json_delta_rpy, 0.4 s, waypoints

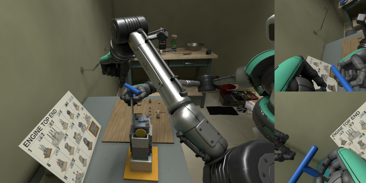R 560 74 357, -21 98 1, 97 21 -10, 0, tips 17 37 106, 19 56 108, 7 45 63, -10 43 56, -22 42 51. L 584 101 439, 11 -12 -99, -69 71 -16, 0, tips 13 -39 124, 19 -49 125, 6 -44 68, -10 -41 61, -22 -40 55. Base. Camera 380 549 646, 28 -85 -44, -96 -29 -4

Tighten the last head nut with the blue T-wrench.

{"right": {"position": {"x": -0.5, "y": 0.2, "z": 0.9}, "rotation": {"roll": -0.1, "pitch": -0.5, "yaw": 0.0}, "grip": 0.03, "thumb": {"thumb_x": 1.0, "thumb_y": -2.5, "thumb_z": -1.1}, "index": {"index_x": 0.0, "index_y": 2.9, "index_z": -0.9}, "middle": {"middle_x": 0.0, "middle_y": -0.7, "middle_z": -0.1}, "ring": {"ring_x": -0.1, "ring_y": 0.3, "ring_z": -0.2}, "little": {"little_x": 0.6, "little_y": -0.9, "little_z": 0.7}}, "left": {"position": {"x": 0.8, "y": -3.0, "z": 1.6}, "rotation": {"roll": 0.4, "pitch": -0.5, "yaw": 0.0}, "thumb": {"thumb_x": 0.5, "thumb_y": -3.0, "thumb_z": -1.5}, "index": {"index_x": -0.2, "index_y": -1.5, "index_z": 0.1}, "middle": {"middle_x": 0.0, "middle_y": 0.0, "middle_z": 0.4}, "ring": {"ring_x": -0.1, "ring_y": -0.2, "ring_z": 0.6}, "little": {"little_x": 0.3, "little_y": 0.0, "little_z": 0.0}}, "base": {"forward": 0.0, "left": -0.4, "turn_left": 0.0}}
